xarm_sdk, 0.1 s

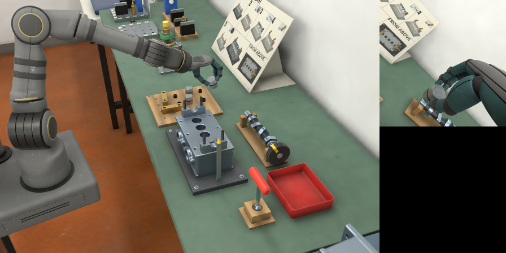R 584 -16 178, 39 0 -92, 92 -11 39, 21, tips 13 23 104, 20 57 105, 6 56 105. Base. Camera 54 -957 784, 35 73 -59, 89 -46 -4
arm.set_servo_cartesian([584.5, -15.9, 177.7, 157.3, -2.3, 84.0])
arm.set_gripper_position(221)
arm.move_thumb(12.5, 23.0, 104.1)
arm.move_index(20.5, 56.7, 105.4)
arm.move_middle(5.6, 56.4, 105.2)
base.move(0.0, 0.0, 0.0)

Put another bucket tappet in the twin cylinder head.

arm.set_servo_cartesian([547.5, -67.1, 174.6, 164.7, -0.4, 81.9])
arm.set_gripper_position(68)
arm.move_thumb(13.7, 36.7, 100.3)
arm.move_index(19.1, 48.8, 103.2)
arm.move_middle(5.3, 49.8, 103.0)
